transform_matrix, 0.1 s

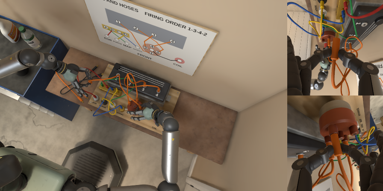R 565 -274 153, 21 68 -71, -90 41 13, 6, tips 0 -9 140, 23 77 145, 0 14 146, -23 78 145. L 564 25 277, 12 -63 -77, 99 5 11, 7, tips 0 13 143, 23 -87 142, 0 -11 146, -23 -78 145. Base. Camera 308 -400 1309, 27 11 -96, 38 -93 0
right matrix: -0.381 -0.901 0.206 0.565 -0.609 0.412 0.678 -0.274 -0.696 0.132 -0.706 0.153; gripper: 0.006; thumb: 0.000 -0.009 0.140; index: 0.023 0.077 0.145; middle: 0.000 0.014 0.146; ring: -0.023 0.078 0.145
left matrix: 0.032 0.992 0.120 0.564 0.774 0.051 -0.631 0.025 -0.632 0.113 -0.767 0.277; gripper: 0.007; thumb: 0.000 0.013 0.143; index: 0.023 -0.087 0.142; middle: 0.000 -0.011 0.146; ring: -0.023 -0.078 0.145
base: 0.000 0.000 0.000

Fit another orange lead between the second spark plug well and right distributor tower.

right matrix: -0.391 -0.898 0.200 0.565 -0.615 0.417 0.669 -0.274 -0.684 0.139 -0.716 0.149; gripper: 0.000; thumb: 0.000 0.023 0.118; index: 0.023 0.078 0.145; middle: 0.000 -0.042 0.094; ring: -0.023 0.079 0.145
left matrix: 0.032 0.992 0.119 0.565 0.775 0.051 -0.630 0.025 -0.631 0.112 -0.767 0.277; gripper: 0.000; thumb: 0.000 -0.022 0.121; index: 0.023 -0.089 0.140; middle: 0.000 0.041 0.090
